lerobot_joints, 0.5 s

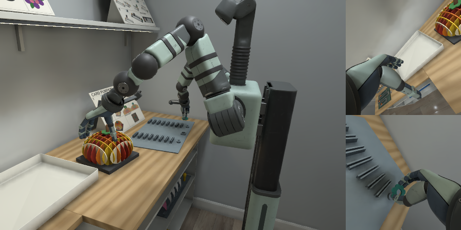R joints 133 32 -21 103 34 2 41, 371 -570 80, -8 0 -100, 6 -100 0, 30, tips 12 17 104, 20 58 105, 5 62 104, -8 36 48. L joints 154 -13 -58 122 -55 -10 -15, 439 350 298, 0 0 -100, -100 0 0, 81, tips 13 10 103, 18 -89 104, 3 -89 105, -11 -90 102. Torso joints 731. Base. Camera 50 965 607, 24 -92 -31, -96 -27 4
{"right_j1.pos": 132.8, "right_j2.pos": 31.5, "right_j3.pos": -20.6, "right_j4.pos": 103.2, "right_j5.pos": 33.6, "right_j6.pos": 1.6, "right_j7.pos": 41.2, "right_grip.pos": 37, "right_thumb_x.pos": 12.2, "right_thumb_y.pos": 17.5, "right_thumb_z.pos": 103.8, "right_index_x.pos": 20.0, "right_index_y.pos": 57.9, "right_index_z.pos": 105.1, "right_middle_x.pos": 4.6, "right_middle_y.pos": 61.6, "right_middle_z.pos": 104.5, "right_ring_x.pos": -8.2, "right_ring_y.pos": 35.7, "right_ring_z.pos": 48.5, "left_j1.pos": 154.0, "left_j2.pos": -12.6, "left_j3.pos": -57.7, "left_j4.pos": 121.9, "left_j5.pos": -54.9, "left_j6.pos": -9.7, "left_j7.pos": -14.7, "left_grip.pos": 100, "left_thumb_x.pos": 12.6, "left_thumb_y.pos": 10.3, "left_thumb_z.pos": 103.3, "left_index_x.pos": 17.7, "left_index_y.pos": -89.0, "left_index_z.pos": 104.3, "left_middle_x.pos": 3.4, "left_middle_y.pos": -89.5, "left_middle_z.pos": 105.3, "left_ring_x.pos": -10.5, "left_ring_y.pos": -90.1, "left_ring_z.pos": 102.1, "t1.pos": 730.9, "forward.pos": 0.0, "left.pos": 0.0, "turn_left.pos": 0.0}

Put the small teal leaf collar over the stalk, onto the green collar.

{"right_j1.pos": 133.6, "right_j2.pos": 31.3, "right_j3.pos": -20.9, "right_j4.pos": 103.5, "right_j5.pos": 33.7, "right_j6.pos": 1.1, "right_j7.pos": 41.0, "right_grip.pos": 25, "right_thumb_x.pos": 12.1, "right_thumb_y.pos": 23.5, "right_thumb_z.pos": 104.8, "right_index_x.pos": 20.0, "right_index_y.pos": 50.6, "right_index_z.pos": 106.0, "right_middle_x.pos": 5.7, "right_middle_y.pos": 57.1, "right_middle_z.pos": 105.4, "right_ring_x.pos": -8.2, "right_ring_y.pos": 33.8, "right_ring_z.pos": 55.5, "left_j1.pos": 154.0, "left_j2.pos": -12.6, "left_j3.pos": -57.7, "left_j4.pos": 121.9, "left_j5.pos": -54.9, "left_j6.pos": -9.6, "left_j7.pos": -14.7, "left_grip.pos": 100, "left_thumb_x.pos": 12.6, "left_thumb_y.pos": 10.3, "left_thumb_z.pos": 103.3, "left_index_x.pos": 17.7, "left_index_y.pos": -89.0, "left_index_z.pos": 104.3, "left_middle_x.pos": 3.4, "left_middle_y.pos": -89.5, "left_middle_z.pos": 105.3, "left_ring_x.pos": -10.5, "left_ring_y.pos": -90.1, "left_ring_z.pos": 102.1, "t1.pos": 730.9, "forward.pos": -0.1, "left.pos": 0.1, "turn_left.pos": 0.0}
